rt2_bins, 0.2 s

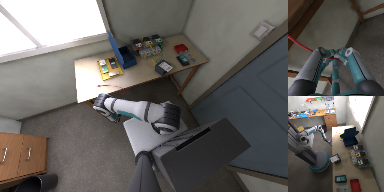R 509 144 630, 73 -63 -26, -9 29 -95, 15, tips 0 -14 146, 14 -4 147, 11 11 147, -11 12 147, -14 -4 146. Base. Camera -1 161 1610, 42 -21 -89, -44 -90 0

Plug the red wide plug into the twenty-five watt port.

0 129 122 128 139 126 126 235 128 128 128 128 128 128 127 128 128 129 128 128 128 127 129 128 128 128
